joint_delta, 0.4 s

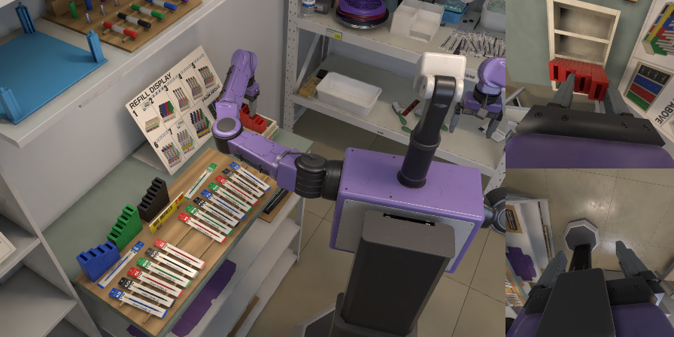R joints 151 50 58 119 -15 -109 93, 383 -183 297, 0 0 -100, 0 -100 0, 94. L joints 77 71 109 70 44 118 119, 520 554 120, 0 -1 -100, 33 94 -1, 53. Torso joints 761. Base. Camera -791 170 1265, 66 18 -73, 25 -97 -1

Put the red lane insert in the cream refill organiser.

L481504504504516471516510 B500500500
